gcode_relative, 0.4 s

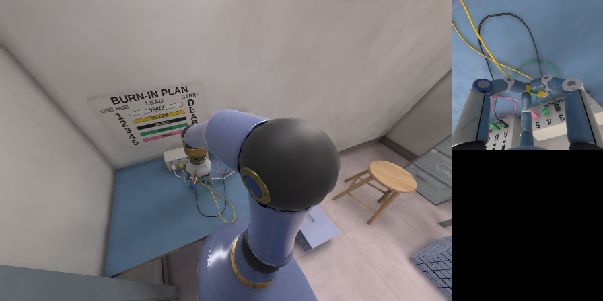R 369 92 873, 4 3 -100, 84 55 5, 12, tips 0 -12 131, 13 5 133, -15 6 133. Base. Camera 14 122 1419, 64 -25 -73, -37 -93 0

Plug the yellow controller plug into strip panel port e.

G91 G1 X14.9 Y-61.3 Z1.5 A0.8 B-0.5 C-16.4 S0.0
M100 (middle) 0.4 -0.9 0.1
